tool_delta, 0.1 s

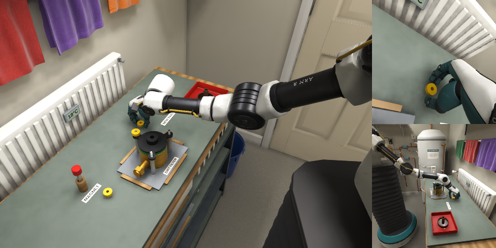R -161 721 795, 0 100 0, -78 0 63, 36, tips 15 21 124, 24 72 126, 6 72 126, -10 40 66, -21 39 59. Base. Camera 756, 1 67 74, 100 -2 0

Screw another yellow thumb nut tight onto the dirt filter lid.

R500500501500500500499t500500500i500500500m500500500r500500500l500500499 B500500500
